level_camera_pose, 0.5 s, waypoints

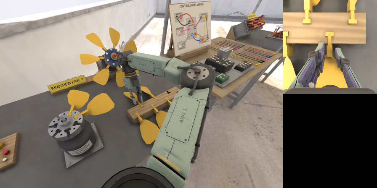R -24 491 468, 21 92 -32, -84 0 -55, 24. Base. Camera 558, 0 69 73, 100 0 0
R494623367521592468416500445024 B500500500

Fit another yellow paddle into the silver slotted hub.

R494623367521592468416500445007
